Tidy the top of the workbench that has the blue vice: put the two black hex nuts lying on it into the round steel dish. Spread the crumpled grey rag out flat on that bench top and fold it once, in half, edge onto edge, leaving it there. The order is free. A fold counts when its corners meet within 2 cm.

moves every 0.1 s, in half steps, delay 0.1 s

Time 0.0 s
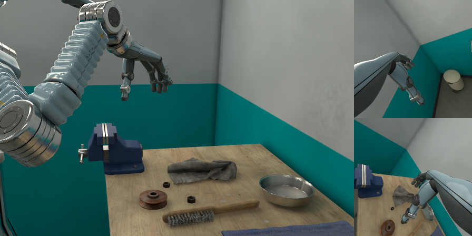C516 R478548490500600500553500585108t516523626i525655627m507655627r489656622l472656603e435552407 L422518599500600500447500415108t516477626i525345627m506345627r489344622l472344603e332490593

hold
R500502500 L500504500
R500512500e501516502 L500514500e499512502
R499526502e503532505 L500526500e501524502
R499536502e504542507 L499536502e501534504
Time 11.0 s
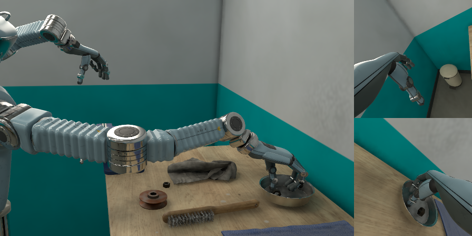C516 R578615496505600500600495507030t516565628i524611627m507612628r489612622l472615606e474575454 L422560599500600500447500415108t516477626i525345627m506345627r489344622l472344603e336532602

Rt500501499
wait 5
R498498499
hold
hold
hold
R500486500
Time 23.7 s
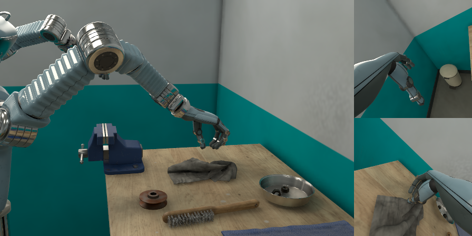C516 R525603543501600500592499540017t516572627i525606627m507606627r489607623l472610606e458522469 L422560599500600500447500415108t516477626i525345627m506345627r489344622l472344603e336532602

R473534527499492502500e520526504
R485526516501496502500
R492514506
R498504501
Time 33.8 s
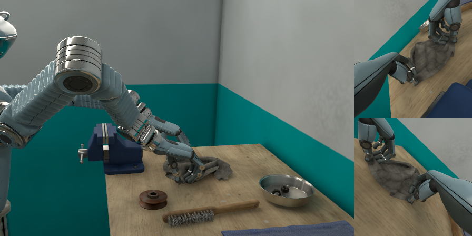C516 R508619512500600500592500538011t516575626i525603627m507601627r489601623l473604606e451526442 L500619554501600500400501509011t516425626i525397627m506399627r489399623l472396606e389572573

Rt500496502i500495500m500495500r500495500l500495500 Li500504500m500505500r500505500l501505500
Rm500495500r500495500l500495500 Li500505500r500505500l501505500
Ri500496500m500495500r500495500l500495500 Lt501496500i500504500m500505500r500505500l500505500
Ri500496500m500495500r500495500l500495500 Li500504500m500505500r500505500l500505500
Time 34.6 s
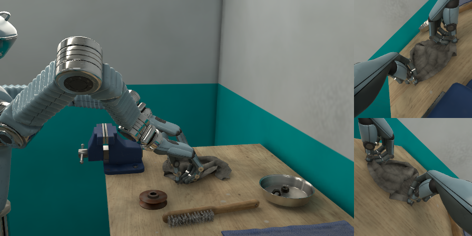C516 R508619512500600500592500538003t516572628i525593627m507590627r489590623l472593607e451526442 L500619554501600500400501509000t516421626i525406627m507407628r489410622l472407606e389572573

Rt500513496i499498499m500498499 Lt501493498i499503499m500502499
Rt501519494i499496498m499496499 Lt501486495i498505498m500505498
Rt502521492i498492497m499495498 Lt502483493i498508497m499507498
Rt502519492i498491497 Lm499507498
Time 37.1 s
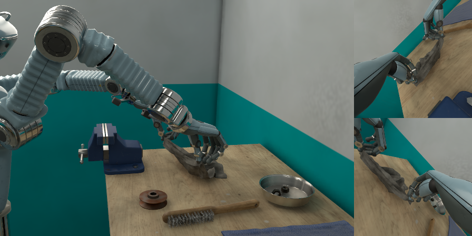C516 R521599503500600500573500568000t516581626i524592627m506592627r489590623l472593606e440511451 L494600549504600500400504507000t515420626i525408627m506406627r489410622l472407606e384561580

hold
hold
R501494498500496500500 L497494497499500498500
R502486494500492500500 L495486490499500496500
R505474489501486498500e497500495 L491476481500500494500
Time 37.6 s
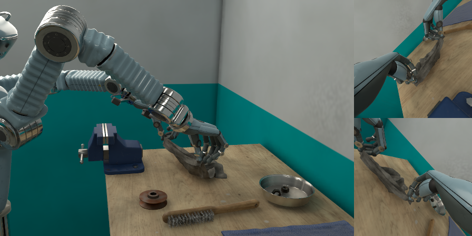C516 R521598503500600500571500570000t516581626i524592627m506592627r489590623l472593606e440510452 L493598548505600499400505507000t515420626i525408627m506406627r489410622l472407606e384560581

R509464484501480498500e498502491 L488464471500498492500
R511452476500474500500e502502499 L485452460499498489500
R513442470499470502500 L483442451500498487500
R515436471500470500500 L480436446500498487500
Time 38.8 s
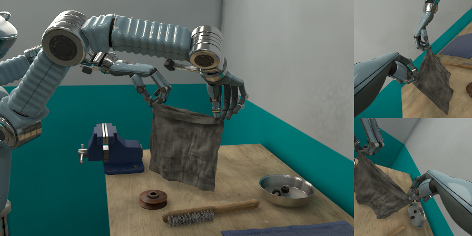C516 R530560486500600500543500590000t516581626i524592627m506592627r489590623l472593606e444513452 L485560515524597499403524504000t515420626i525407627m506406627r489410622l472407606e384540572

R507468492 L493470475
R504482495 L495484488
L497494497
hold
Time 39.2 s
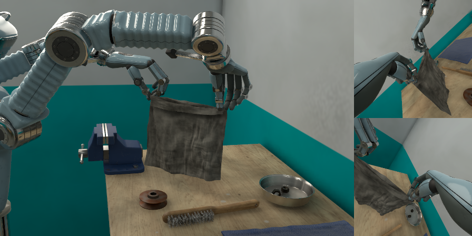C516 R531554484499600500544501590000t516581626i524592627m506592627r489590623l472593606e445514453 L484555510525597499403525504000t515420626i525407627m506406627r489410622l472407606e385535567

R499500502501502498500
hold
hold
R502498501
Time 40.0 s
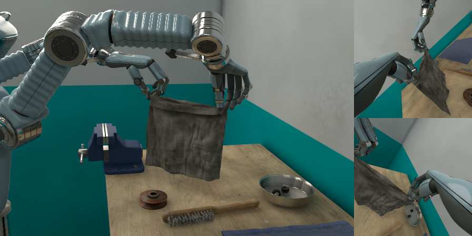C516 R531554484500600500545500589000t516581626i524592627m506592627r489590623l472593606e444513453 L484555510525597499403525504000t515420626i525407627m506406627r489410622l472407606e385535567

hold
hold
hold
hold
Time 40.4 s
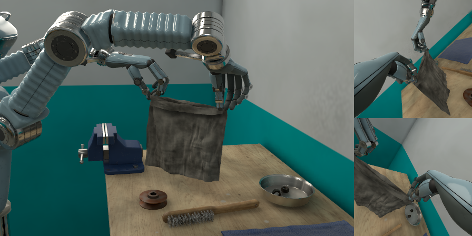C516 R531554484500600500545500589000t516581626i524592627m506592627r489590623l472593606e444513453 L484555510525597499403525504000t515420626i525407627m506406627r489410622l472407606e385535567

hold
hold
hold
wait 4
Re502506492
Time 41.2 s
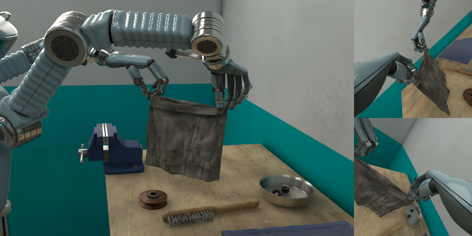C516 R531554484500600500545500589000t516581626i524592627m506592627r489590623l472593606e444513453 L484555510525597499403525504000t515420626i525407627m506406627r489410622l472407606e385535567

Re502512478
Re501516467
Re504520466
Re505522468
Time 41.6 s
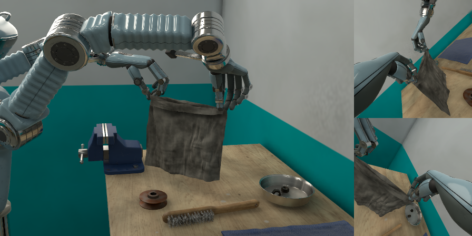C516 R531554484500600500545500589000t516581626i524592627m506592627r489590623l472593606e444516447 L484555510525597499403525504000t515420626i525407627m506406627r489410622l472407606e385535567

Re505524468
Re507524471
R498508499e505522475 L498508501
R497520497e500516477 L496522499
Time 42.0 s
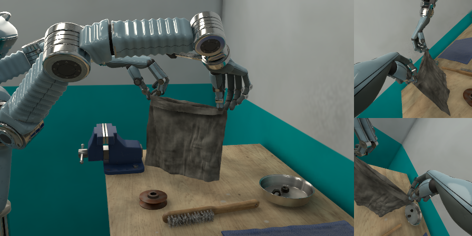C516 R531555484500600500545500589000t516581626i524592627m506592627r489590623l472593606e445521441 L484555510525597499403525504000t515420626i525407627m506406627r489410622l472407606e385535567

R500538500e499510483 L498542499499500502500
R503558505 L501560504501500504500
R512566522 L512566522
R524560545 L524562545501500504500
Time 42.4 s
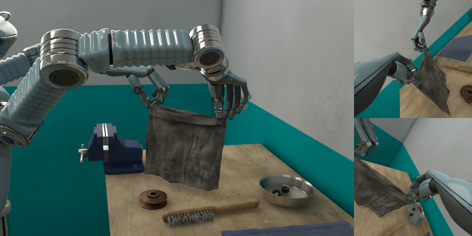C516 R531563484500600500545500589000t516581626i524592627m506592627r489590623l472593606e445523438 L484563509524597499403524504000t515420626i525407627m506406627r489410622l472407606e386539568

R532550562 L531554563
R536542567 L535544571499502504500
R537540565 L536542569500502506500
R536544563 L536548567500500506500e503540511
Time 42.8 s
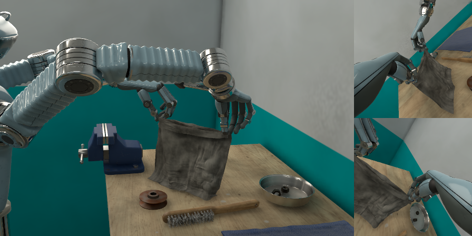C516 R537574495500600500545500590000t516581626i524592627m506592627r489590623l472593606e452528442 L491574521521598499402521504000t515420626i525407627m506406627r489410622l472407606e386546573

R534548560 L535554565500500508500
R534552562 L534556562501500511500
R532554560 L534556560501500511500
R532556555 L532560560501500511500
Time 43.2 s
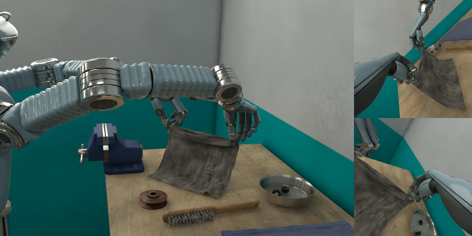C516 R546587511499600500545501589000t516581626i524592627m506592627r489590623l472593606e465543448 L499587536513599499401513505000t515420626i525407627m506406627r489410622l472407606e389555572

R530558553 L531564557502500509500
R528560552 L528568554502500507500e513524477
R527562550 L526568554500500500500e509518484
R528564548 L523566555501498490500e505524497
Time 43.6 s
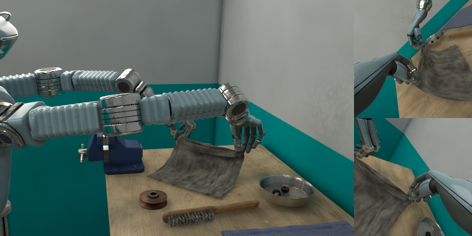C516 R551599521499600500545500589000t516581626i524592627m506592627r489590623l472593606e472556453 L505599546507600500400507505000t515420626i525407627m506406627r489410622l472407606e391559568

R526560547 L522562552501498482500e498528508
R522550540 L518554545499500477500e493534517
R514536529 L510542536499500477500
R509522519 L505530525501500484500
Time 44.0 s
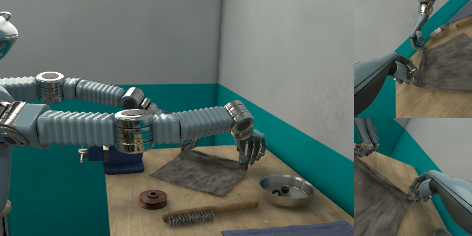C516 R558613532499600500545500590000t516581626i524592627m506592627r489590623l472593606e477569466 L511613557520598499402520504000t515420626i525407627m506406627r489410622l472407606e391567570

R505510510 L502516513500500492500
R501504502
L497502503501500498500
hold
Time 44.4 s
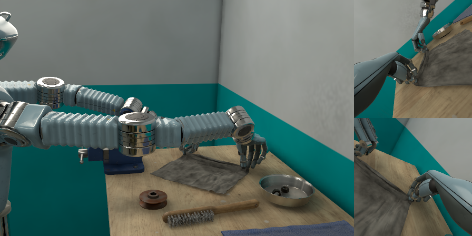C516 R559616534500600500545500589000t516581626i524592627m506592627r489590623l472593606e478571468 L512616560526597499403526504000t515420626i525407627m506406627r489410622l472407606e390569570

hold
hold
L499500502e498510499
Le498526501
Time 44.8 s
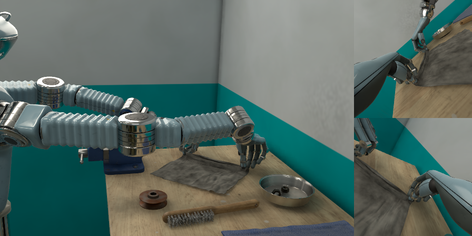C516 R559616534500600500545500589000t516581626i524592627m506592627r489590623l472593606e477571468 L512616560526596499404526504000t515420626i525407627m506406627r489410622l472407606e390569571

L498500499e495534503
Le495536503
Le496536499
Le497534495
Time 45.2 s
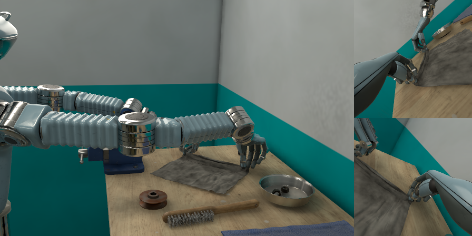C516 R559616534500600500545500589000t516581626i524592627m506592627r489590623l472593606e477571468 L512616560526597499404526504000t515420626i525407627m506406627r489410622l472407606e390576571

L498498501e498532493
R497494495 L497494497499500504500e500516492
R494488492 L494488492500498508500e504490495
R491474483 L492474483502496513500e511460493
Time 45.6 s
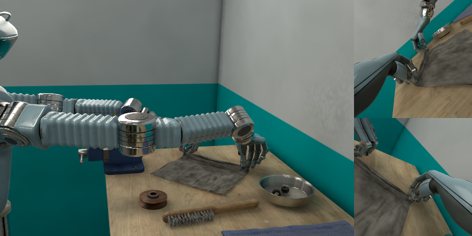C516 R558615534500600500545500589000t516581626i524592627m506592627r489590623l472593606e477570467 L512615559524597499403524504000t515420626i525407627m506406627r489410622l472407606e390580569

R484464476 L488462476500496521500e515440486
R477450466 L482448463500494523500e512426487
R469442455 L474440453501490519500e506414493
R464438446 L466438446501488511500e495408503
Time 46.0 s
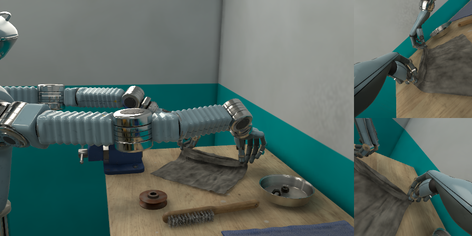C516 R556608529500600500545500589000t516581626i524592627m506592627r489590623l472593606e475565460 L509608554511599499401511500000t515420626i525407627m506406627r489410622l472407606e392570567

R459444440 L461446441501486504500e488420505
R456462437499498502500 L457466435499486502500
R454486436e451402475 L454486430499486502500
R456512437 L458510431498486506500
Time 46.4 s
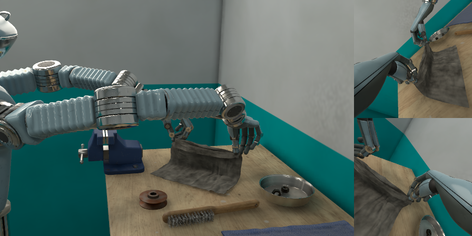C516 R548597516501600500545500589000t516581626i524592627m506592627r489590623l472593606e467547448 L501597541507600501401507490000t515420626i525407627m506406627r489410622l472407606e391553567

R461534434 L460534436497486510500e512512481
R465552442 L466552444497488510500e515544484
R472558454 L474558455498490506500e514562487
R479550467 L479548467499494502500e512552489
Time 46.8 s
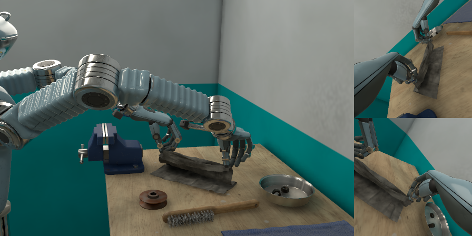C516 R539604503500600500544500590000t516581626i524592627m506592627r489590623l472593606e459535445 L493604527501600500402501479000t515420626i525407627m506406627r489410622l472407606e393555564

R485536479 L486536477499496502500e504536493
R491518489 L493520489e504524493
R495508496
hold
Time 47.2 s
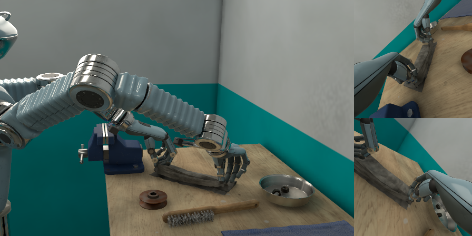C516 R536612497500600500544500590000t516581626i524592627m506592627r489590623l472593606e459535443 L490612521500600500403500475000t515420626i525407627m506406627r489410622l472407606e394564562

hold
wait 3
L498498501
hold
hold
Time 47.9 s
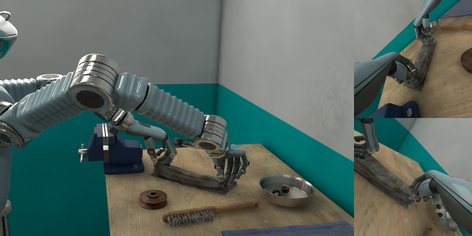C516 R536612497500600500544500590000t516581626i524592627m506592627r489590623l472593606e459535443 L489612522500600500403500476000t515420626i525407627m506406627r489410622l472407606e394564562

R499508502 L497510497
R499520502 L497520495e501498498
R499526502 L497524495e501498498
R499524502t501516493 L497522497t502485494i498508497e501496498
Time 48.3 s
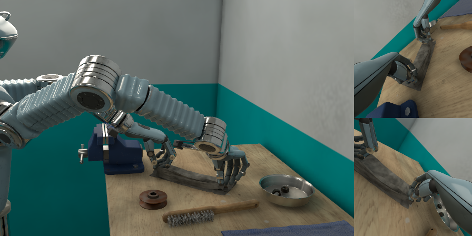C516 R536614498500600500544500590000t516581626i524592627m506592627r489590623l472593606e459536443 L489614521500600500403500476000t515420626i525407627m506406627r489410622l472407606e394564562

R499512502t501510496i500497499m500499499r500504500l500504500 L497514497t502491497i499503499m500502499r500495500l500496501
R499502502t500498501i501508501m500509500r500511500l499511501 Lt501502501i500492500m500493500r500489500l500489501
Rt500490502i501515501m500515500r500515500l500514501 Lt501509502i500486500m500487500r500485500l499487501
Rt500488503i500516501m500515500l500511500 Lt500512503i500485500m500486500r500488500l500486499
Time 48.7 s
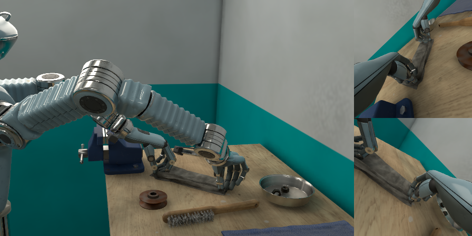C516 R536618498500600500544500590000t516581626i525594627m506594627r489594623l472597607e460538444 L489618520500600500403500476000t516419626i525405627m506404627r489405623l472403607e395564562

Ri500510500r500509499l501509499 Lt500510502i500490500m500491500r500491500l501490499
Rt500497501m500503500 Lt500504501i500497500l501494499
Rr500503500
L498500501501500498500
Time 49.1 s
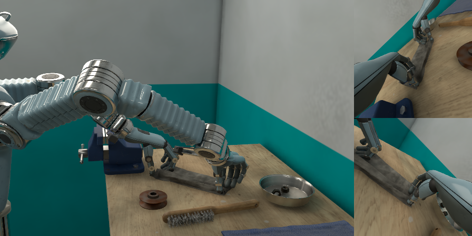C516 R536618498500600500544500590022t516570629i525609628m506609627r489608622l472611607e460538444 L489618521500600500403500476023t516430629i525391627m506391627r489392623l472389606e395564562

Lm500501500
hold
hold
hold
hold
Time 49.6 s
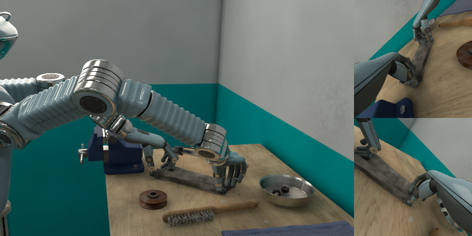C516 R536618498500600500544500590022t516570629i525609628m506608627r489609623l473612606e460538444 L489618521501600500403501476021t516430629i525392627m506392627r489391623l472388606e394564562

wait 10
R498486499 L498486499e501480496
R498472499 L498470499
R498454499 L498452499
R498444499 L498444499e498480501
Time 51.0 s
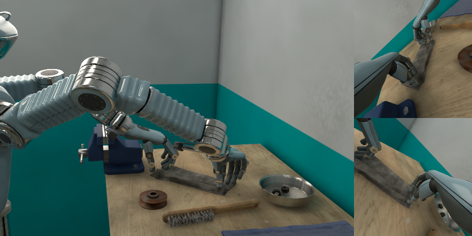C516 R536614498500600500544500590022t516570629i525609628m506608627r489609623l473612606e459536443 L489613521501600500403501476021t516430629i525392627m506392627r489391623l472388606e394560562

R498450499 L500452500e498488501
R500464500 L499466502
R499482502 L499482502
hold
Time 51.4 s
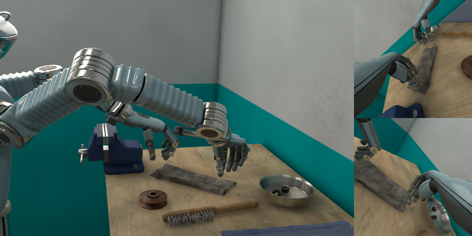C516 R536604498500600500544500590022t516570629i525609628m506608627r489609623l473612606e457532444 L489604521501600500403501476021t516430629i525392627m506392627r489391623l472388606e394556562

hold
R500498500
hold
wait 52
R495510503500502500500i500502500m500502500r500502500l500502500
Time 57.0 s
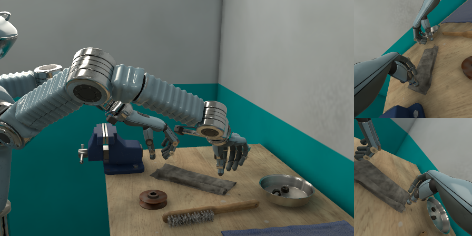C516 R536604498500600500544500590022t516570629i525609628m506608627r489609623l473612606e457532444 L489604521501600500403501476021t516430629i525392627m506392627r489391623l472388606e394556562

R490524505500504500500t500498498
R488540507500506500500
R488548507500506500500t500501498
R489542507500504500500t500501499
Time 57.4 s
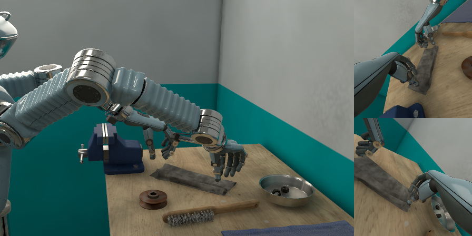C516 R534612499500600500548500588026t516568628i525610628m506610627r489611623l472614607e457533443 L489604521501600500403501476021t516430629i525392627m506392627r489391623l472388606e394556562

R494532505t500500499
R498526501t500498499
R498522499t500496500i500502500m500502500r500502500l500502500
R499512502
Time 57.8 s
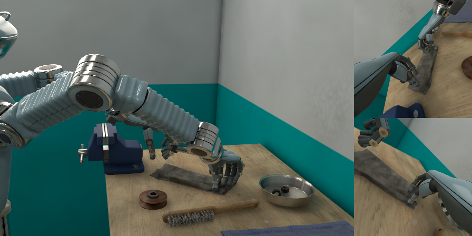C516 R534619500500600500548500587027t516567627i525611628m506610627r489611623l472614607e459536443 L489604521501600500403501476021t516430629i525392627m506392627r489391623l472388606e394556562

R499504504t500496500i500504500m500504500r500504500l500504500
R501502504
R501502504500502500500t500495500i500506500m500505500r500504500l500504500
R501502504m500505500
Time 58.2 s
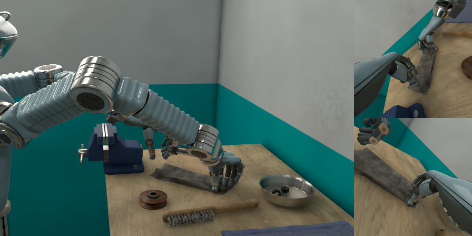C516 R534619500500600500549500587033t516564627i525613627m506614627r489615623l472617607e459536443 L489604521501600500403501476021t516430629i525392627m506392627r489391623l472388606e394556562

R501502504t500496501i499507500m500506500r500504500l500504500
R503502505i499506500m500505500
R501500504t500496500i500507500m500506500r500504500l500504500
R501500504t500497500m500505500
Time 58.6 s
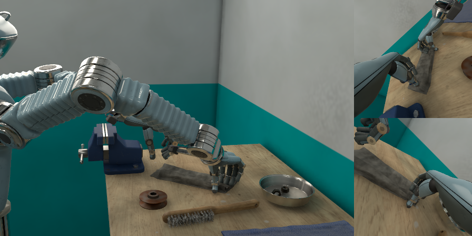C516 R534619501500600500549500587044t516560628i524621627m506620627r489619623l472622607e460536443 L489604521501600500403501476021t516430629i525392627m506392627r489391623l472388606e394556562

hold
R499500502
Ri500501501
Ri500500501m500500501
Ri500499501m500499501
R500502500m500498501
Ri500498500m500498500
Ri500498500m500498500
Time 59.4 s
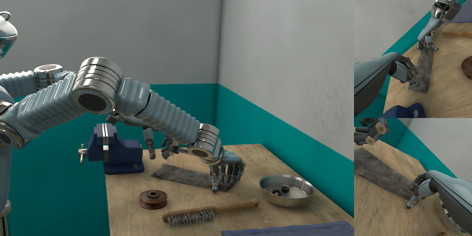C516 R535619502500600500549500587048t516558627i525622627m506622627r489621623l472624607e460537444 L489604521501600500403501476021t516430629i525392627m506392627r489391623l472388606e394556562

Ri500498500m500498500
R498502499
Ri500498500
Rm500499500
hold
hold
Ri500499501
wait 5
Ri500498500
hold
hold
hold
hold
Ri501500500
Rm500501500
R498494499500498500500
R498482499500494500500t500501500i500498500m500499500r500499500
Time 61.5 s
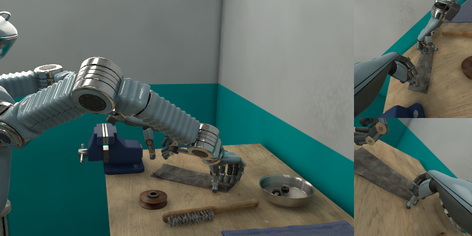C516 R535619502500600500549500587046t516558627i526619627m506620627r489621623l472624607e460537443 L489604521501600500403501476021t516430629i525392627m506392627r489391623l472388606e394556562

R501476504498494499500t500510499i499494500m500490500r500495500l500490499
R503478511498494499500
R504486516500494500500t500505499i499495500m500495500r500495500l500496500
R506494516500494500500t500503500i500495500m500497500r500495500l500498500
